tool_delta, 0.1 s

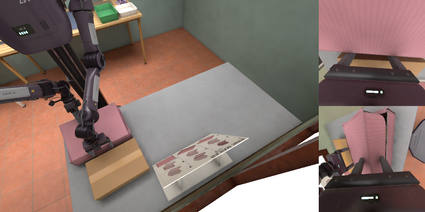R -510 749 429, 26 82 -51, -37 57 73, 49. L -363 820 264, 5 99 -10, 88 0 47, 100. Base. Camera 885, -4 83 56, 100 4 0

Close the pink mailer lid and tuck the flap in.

R499498504502500500499 L502499500501501501500 B500500500
